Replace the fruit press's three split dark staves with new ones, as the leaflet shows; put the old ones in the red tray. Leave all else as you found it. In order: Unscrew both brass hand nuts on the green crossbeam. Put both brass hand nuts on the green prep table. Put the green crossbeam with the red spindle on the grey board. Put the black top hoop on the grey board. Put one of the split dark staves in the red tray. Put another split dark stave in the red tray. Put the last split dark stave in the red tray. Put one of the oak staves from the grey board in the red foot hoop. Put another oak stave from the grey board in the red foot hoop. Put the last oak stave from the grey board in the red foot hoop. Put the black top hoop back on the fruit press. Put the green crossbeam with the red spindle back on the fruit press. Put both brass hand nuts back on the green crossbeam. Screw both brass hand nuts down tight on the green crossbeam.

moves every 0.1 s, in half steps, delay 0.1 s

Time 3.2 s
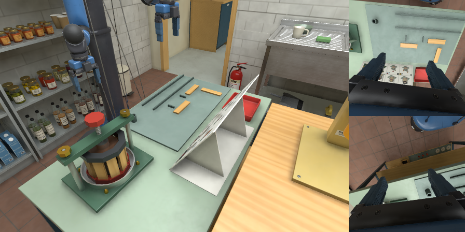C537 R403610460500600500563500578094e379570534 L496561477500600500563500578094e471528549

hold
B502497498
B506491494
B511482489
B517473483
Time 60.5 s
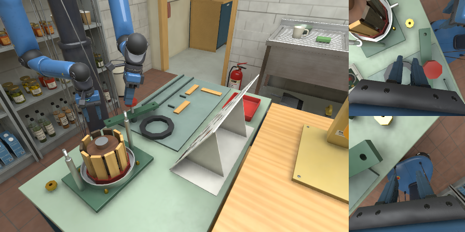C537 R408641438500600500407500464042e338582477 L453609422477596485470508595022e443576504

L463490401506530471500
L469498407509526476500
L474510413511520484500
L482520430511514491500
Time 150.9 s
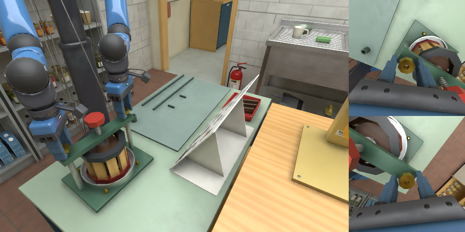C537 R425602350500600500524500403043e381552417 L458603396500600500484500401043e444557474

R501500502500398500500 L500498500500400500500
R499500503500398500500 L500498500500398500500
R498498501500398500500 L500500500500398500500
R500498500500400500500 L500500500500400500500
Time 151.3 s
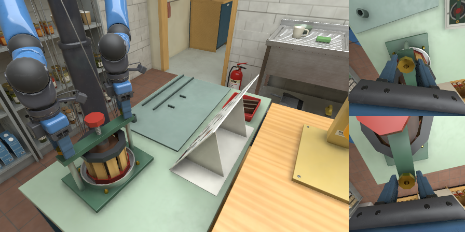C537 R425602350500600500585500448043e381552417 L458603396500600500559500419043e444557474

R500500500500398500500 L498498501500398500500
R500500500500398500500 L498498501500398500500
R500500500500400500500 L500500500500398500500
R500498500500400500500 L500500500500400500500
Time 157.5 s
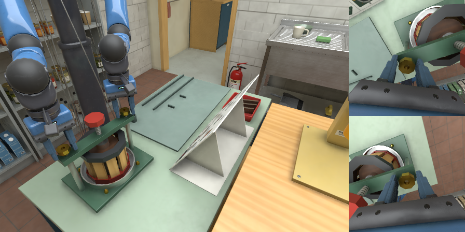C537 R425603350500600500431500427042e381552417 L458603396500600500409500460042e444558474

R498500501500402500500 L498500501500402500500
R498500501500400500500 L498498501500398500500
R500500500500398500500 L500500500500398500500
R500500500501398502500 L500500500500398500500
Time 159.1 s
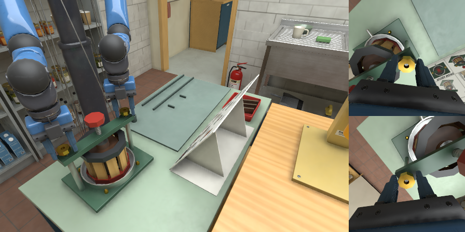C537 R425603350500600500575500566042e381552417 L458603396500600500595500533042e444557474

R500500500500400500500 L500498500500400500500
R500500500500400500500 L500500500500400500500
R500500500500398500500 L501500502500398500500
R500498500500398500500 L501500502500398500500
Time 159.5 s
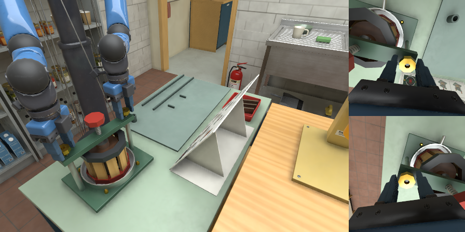C537 R425603350500600500506500600042e381552417 L458603396500600500544500590042e444557473

R500498500500398500500 L500500500498398501500
R500498500500406500500 L498500501498406501500
R499500503500442500500 L498498501500442500500
L500498500
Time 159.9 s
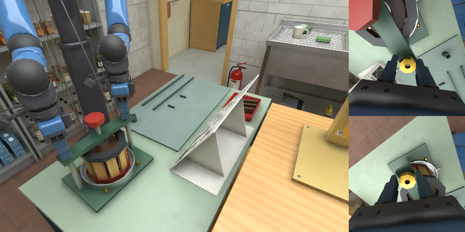C537 R425603350500600500435500576042e381552417 L458603396500600500469500595042e444558474

R500500500500498500500 L500498500500498500500
R500498500500500500482 L500500500500500500482
R500498500
hold
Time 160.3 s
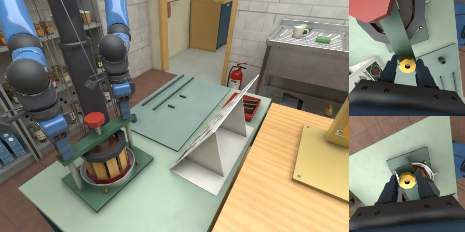C537 R425603350500600500429500570042e381552417 L458603396500600500461500592042e444557474

hold
hold
hold
hold
hold
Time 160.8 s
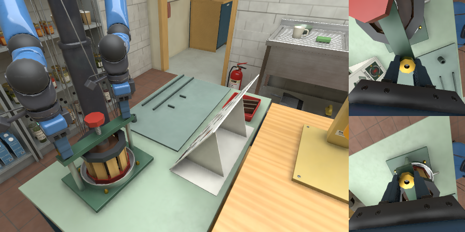C537 R425603350500600500429500570032e381552417 L458603396500600500461500592032e444557474

hold
hold
R500498500
hold
R500498500500500500490
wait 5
R500498500500544500500 L502500499500544500500
R500498500500588500500 L502500499500588500500
R500498500500600500500 L502500499498600501500
R500498500500600500500 L502500499498602501500
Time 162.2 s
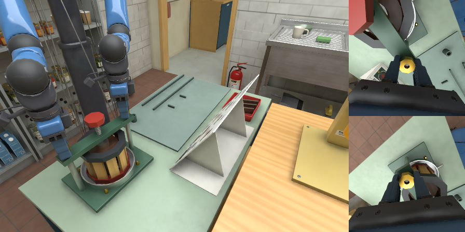C537 R425603350500600500456500590032e381552417 L458603396500600500493500600032e444557474

R500498500500602500500 L502500499500604500500
R500498500500602500500 L502500499500602500500
R500498500500602500500 L502500499498602501500
R500498500500602500500 L502500499500604500500
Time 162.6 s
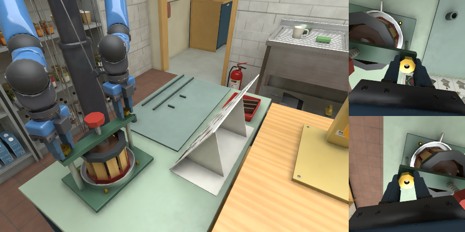C537 R425603350500600500532500595032e381552417 L458604396500600500565500576032e444557474

R500498500500600500500 L502500499500604500500
R500498500500600500500 L502500499500602500500
R500498500500602500500 L502500499500602500500
R500498500500602500500 L502500499500604500500
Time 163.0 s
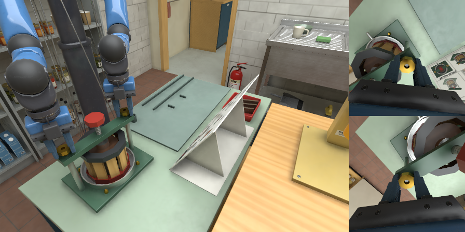C537 R425603350500600500589500545032e381552417 L458604396500600500600500507032e444557474

R500498500500602500500 L502500499500604500500
R500498500500602500500 L502500499500604500500
R500498500500602500500 L502500499500602500500
R500498500500602500500 L502500499500602500500
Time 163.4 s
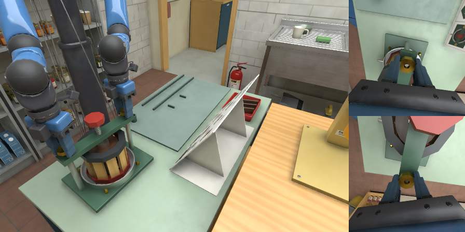C537 R424603350500600500595500468032e381552417 L458604396500600500575500434032e444558474

R501498502500602500500 L502500499500604500500
R501498502500602500500 L502500499500604500500
R500498500500600500500 L502500499500602500500
R500498500500600500500 L502500499500602500500
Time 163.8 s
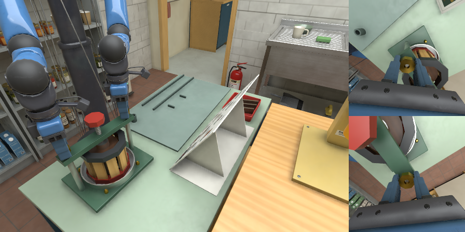C537 R424603350500600500544500410032e381552417 L458604396500600500507500400032e444558474

R500498500500602500500 L502500499500604500500
R500498500500602500500 L502500499500604500500
R500498500500602500500 L502500499500602500500
R500498500500596500514 L502500499500596500514
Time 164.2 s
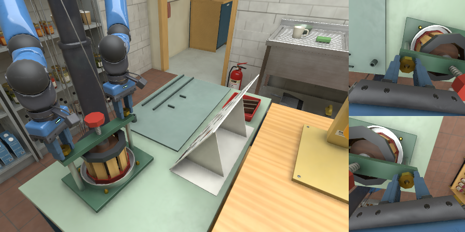C537 R424604350500600500468500405032e381552417 L458604396500600500434500425032e444558474

R500498500500558500511 L502500499500560500510
R502498499500518500500
L502498499500504500500
R500500500500500500500
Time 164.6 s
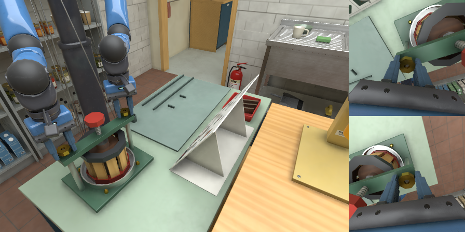C537 R425603350500600500430500429045e381552417 L458604396500600500408500461039e444558474

L500500500
R499500503500492500500 L500500500500492500500
R499498503500456500500 L500498500500456500500
R498498501500418500500 L498498501500418500506
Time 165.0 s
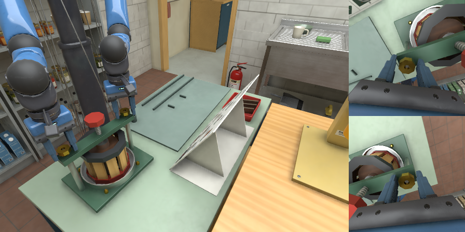C537 R425603350500600500431500427043e381552417 L458604396500600500409500459046e444557474

R500500500500402500500 L499500503500402500500
R500500500500400500500 L501500502500400500500
R500500500500398500500 L500500500500400500500
R500500500500398500500 L500498500500398500500
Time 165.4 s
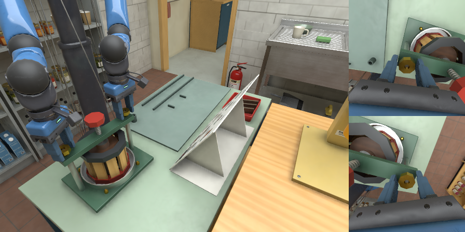C537 R425603350500600500494500400043e381552417 L458604396500600500456500410042e444558474

R498500501501398502500 L500498500500398500500
R498498501501398502500 L500500500500398500500
R501498502500400500500 L500500500500398500500
R501498502500400500500 L498498501500400500500
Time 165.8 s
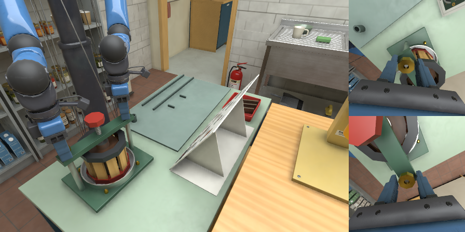C537 R424603350499600500567500426043e381552417 L458604396500600499533499406042e444558474

R500500500500398500500 L498498501501400502500
R500500500500398500500 L500500500501398502500
R500498500500398500500 L500500500500398500500
R500498500500398500500 L500500500500398500500
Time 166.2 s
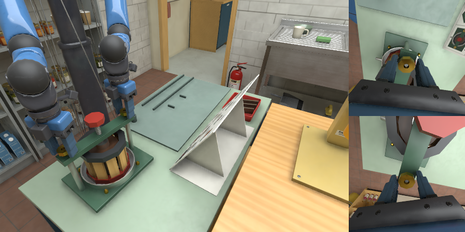C537 R425603350500600499600500494043e381552417 L458604396500600500590500456042e444557474

R498500501501400502500 L501500502500398500500
R498500501501400502500 L501498502500400500500
R501498502500398500500 L498498501500400500500
R500498500500398500500 L498500501500398500500
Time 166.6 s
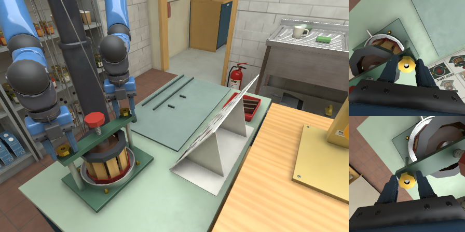C537 R424604350500600500575500566043e381552417 L459604396500600500595500532042e444558474

R500500500500398500500 L500500500500398500500
R500500500500398500500 L500500500500398500500
R500500500500400500500 L500498500500398500500
R500498500500400500500 L500498500500400500500
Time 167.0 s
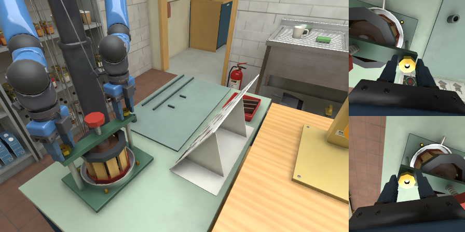C537 R425603350500600500505500600043e381552417 L458604396500600500543500590042e444557474

R498498501500398500500 L500500500500400500500
R498498501500406500500 L499500503500406500500
R501500502500442500500 L499500503498442501500
L500500500498480501500
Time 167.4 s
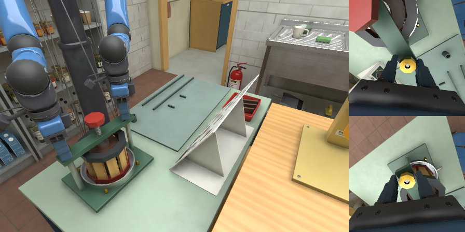C537 R424603350500600500435500576043e381552417 L458604396500600500470500595042e444557474

hold
R500498500500500500481 L500498500500500500482
hold
hold
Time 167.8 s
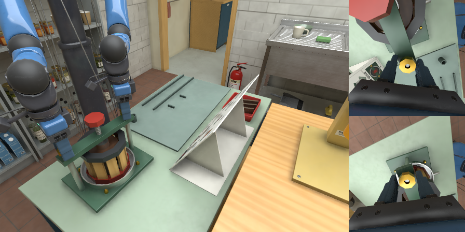C537 R425603350500600500429500570043e381552417 L458604396500600500461500592042e444558474

R498500501
hold
hold
R500500500500508500500 L501498497499508498500
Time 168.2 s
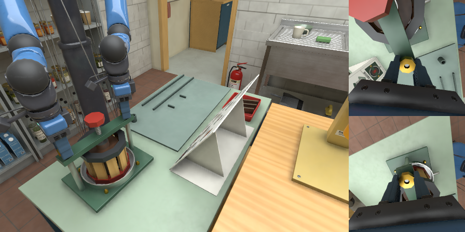C537 R425603350500600500429500570033e381552417 L458604396500600500461500592032e444557474

R500500500500544500500 L501498497499544498500
R500500500500582500500 L501500497500582500500
R500500500500598500500 L501500497500600500500
R500500500500602500500 L500500500499604498500
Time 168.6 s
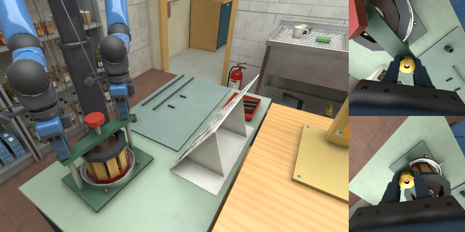C537 R425603350500600500465500594032e381552417 L458604396500600500502500600032e444557474

R500500500500602500500 L500500500500602500500
R500500500500600500500 L500500500500602500500
R500500500500602500500 L500500500498602501500
R500500500500602500500 L500500500500602500500
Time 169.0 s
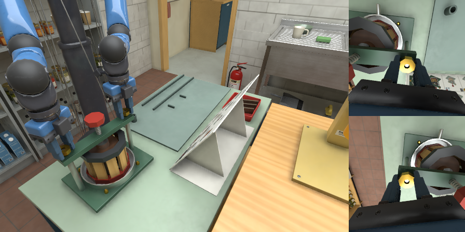C537 R425603350500600500541500591032e381552417 L458604396500600500573500568032e444557474

R500500500500602500500 L500500500500602500500
R500500500500602500500 L500500500500602500500
R500500500500600500500 L500500500500602500500
R500500500500600500500 L502500499500602500490
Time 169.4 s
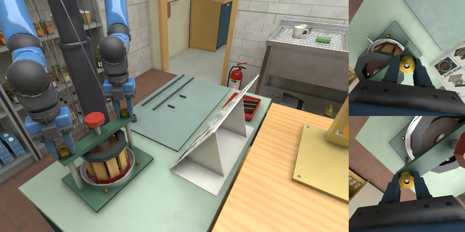C537 R425604350500600500594500535032e381552417 L458604396500600500600500497032e444557474

R500500500500602500500 L502500499500600500500
R500500500500602500500 L502500499500600500500
R500500500500602500500 L503500501500602500500
R500500500500602500500 L503500501500602500500
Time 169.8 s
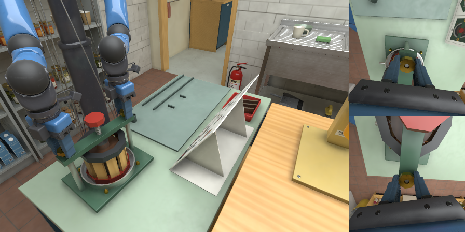C537 R424604350500600500591500459032e381552417 L458604396500600500568500427032e444558474

R500500500500602500500 L503500501500602500500
R500500500500602500500 L502500499500602500500
R500500500500602500500 L502500499500602500500
R500500500500602500500 L503500498500602500500
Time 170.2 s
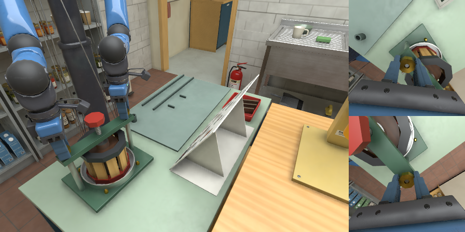C537 R424604350500600500535500406032e381552417 L458604396500600500497500400032e444558474

R500500500500602500500 L503500498500600500500
R500500500500602500500 L503500498500600500500
R500500500500600500500 L503500498500602500500
R500500500500594500514 L503500498500596500514
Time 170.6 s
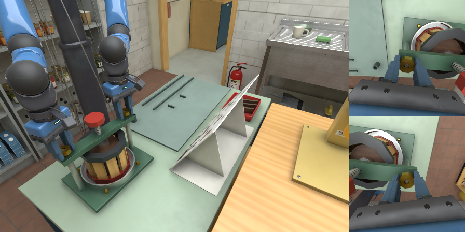C537 R424604350500600500459500409032e381552417 L458604396500600500427500432032e444558474

R500500500500558500510 L503500498500558500511
R500500500500520500500 L503498498500518500500
hold
hold
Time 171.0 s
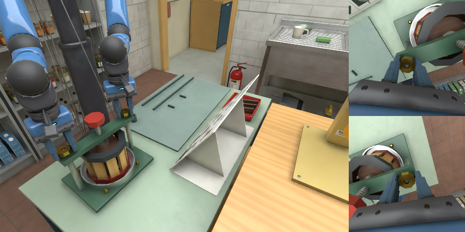C537 R424604350500600500429500429044e381552417 L458604396500600500408500462039e444558474

L500500500
hold
hold
hold
hold
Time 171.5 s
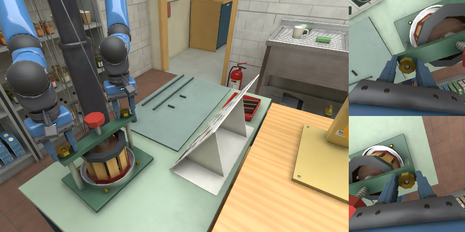C537 R424604350500600500429500429042e381552417 L459604396500600500408500461043e444558474

L498500501
hold
L498498501
hold
hold
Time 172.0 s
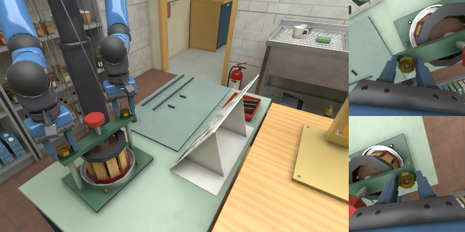C537 R424604350500600500429500429042e381552417 L458604396500600500408500461043e444558474

hold
R501500502500456500500 L500500500500458500500
R501500502500412500500 L500500500500414500500
R498500501500400500500 L500500500500400500500
R498500501500400500500 L500500500500398500500
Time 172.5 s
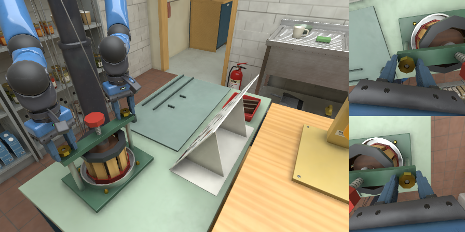C537 R425604350500600500457500410042e381552417 L458604396500600500425500434043e444558474

R500498500500398500500 L498498501500398500500
R500498500500398500500 L498498501500398500500
R500498500500398500500 L500500500500398500500
R500500500500398500500 L500500500500398500500
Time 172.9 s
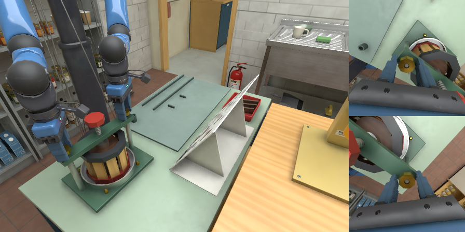C537 R424604350500600500533500406042e381552417 L458604396500600500494500400043e444558474

R500500500500398500500 L500498500500398500500
R500500500500400500500 L501498502500400500500
R499498503500400500500 L501500502500400500500
R499498503500398500500 L498500501501398502500
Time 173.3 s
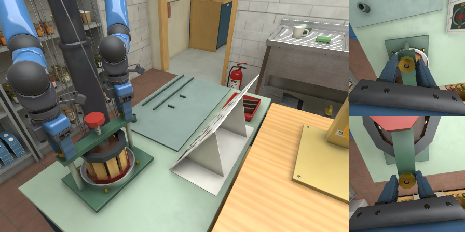C537 R425604350500600500590500456042e381552417 L458604396500600500566500425043e444558474

R500500500500398500500 L498498501501398502500
R500500500500398500500 L500498500500398500500
R500498500500398500500 L500500500500398500500
R500500500500400500500 L500500500500400500500
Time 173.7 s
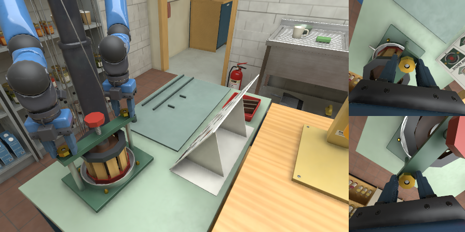C537 R425604350500600500594500533042e381552417 L458604396500600500600500494043e444558474

R498500501500400500500 L500500500500400500500
R498498501500398500500 L500500500500398500500
R500498500500398500500 L498498501500398500500
R500500500500400500500 L498498501500400500500
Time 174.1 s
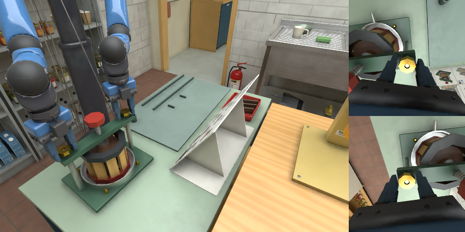C537 R424604350500600500543500590042e381553417 L458604396500600500575500566043e444558474

R500500500500398500500 L501500502500398500500
R501500502498398501500 L501500502500398500500
R501498502498398501500 L500500500500398500500
R500498500500406500500 L500500500500406500500
